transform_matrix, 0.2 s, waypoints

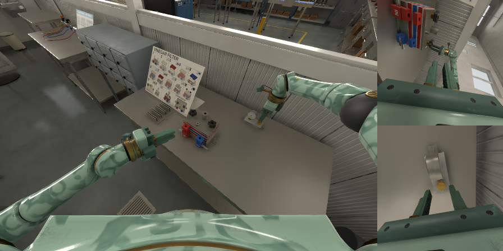R 578 -406 79, 0 0 -100, 77 -64 0, 42. L 374 63 212, 56 -81 -18, 18 -9 98, 13. Base. Head 0 52. Camera 117 0 592, 61 0 -79, 0 -100 0
right matrix: 0.641 0.768 -0.004 0.578 0.768 -0.641 0.002 -0.406 -0.001 -0.004 -1.000 0.079; gripper: 0.042
left matrix: 0.809 0.182 0.559 0.374 0.581 -0.093 -0.809 0.063 -0.095 0.979 -0.181 0.212; gripper: 0.013
base: 0.000 0.000 0.000
head: -0.001 0.909

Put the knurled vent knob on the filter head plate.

right matrix: 0.651 0.759 -0.004 0.578 0.759 -0.651 -0.003 -0.411 -0.005 -0.002 -1.000 0.044
